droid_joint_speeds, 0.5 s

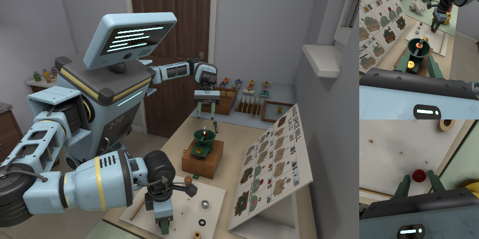R joints 118 60 -93 108 88 -86 13, 490 -322 23, 0 0 -100, 57 -82 0, 48. L joints 124 56 -89 120 111 -34 -19, 489 77 187, 23 -83 -51, -96 -26 0, 44. Torso joints 372. Base. Camera 704 -645 577, -37 80 -48, 91 41 -3

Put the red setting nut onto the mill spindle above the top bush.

[0.00, 0.00, 0.00, 0.00, 0.00, 0.00, 0.01, 0.80, 0.00, 0.00, 0.00, 0.00, 0.00, 0.00, 0.00, 0.60, 0.000, 0.000, 0.000, 0.000]
